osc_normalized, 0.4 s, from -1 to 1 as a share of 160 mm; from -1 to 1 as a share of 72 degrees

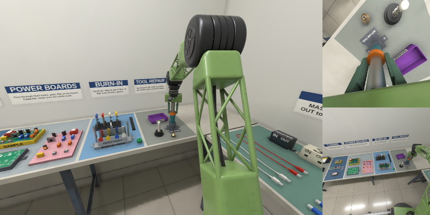R 819 -40 880, 1 0 -100, 28 96 0, 42. Base. Head -10 22. Camera 32 179 1248, 91 -16 -37, -17 -99 0

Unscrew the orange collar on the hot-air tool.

[0.010, -0.011, 0.000, 0.000, -0.005, 0.009, 0.36, 0.000, 0.000, 0.000, 0.000, 0.000]
